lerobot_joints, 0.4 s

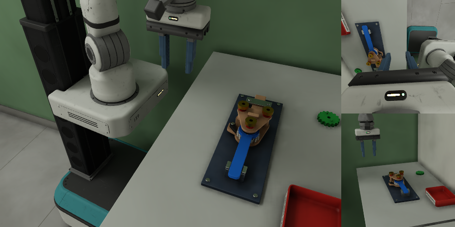R joints 25 -7 112 -1 75 58, 380 -155 237, -1 -1 -100, -99 -11 1, 41. Torso joints 350. Base. Camera 629 -633 562, -37 66 -65, 88 48 -1
{"j1.pos": 25.3, "j2.pos": -6.9, "j3.pos": 112.3, "j4.pos": -0.9, "j5.pos": 74.8, "j6.pos": 58.4, "grip.pos": 38, "t1.pos": 349.9, "forward.pos": 0.0, "left.pos": 0.0, "turn_left.pos": 0.0}

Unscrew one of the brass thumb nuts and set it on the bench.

{"j1.pos": 9.2, "j2.pos": 0.6, "j3.pos": 104.4, "j4.pos": -0.3, "j5.pos": 75.0, "j6.pos": 112.7, "grip.pos": 38, "t1.pos": 349.9, "forward.pos": 0.0, "left.pos": 0.0, "turn_left.pos": 0.0}
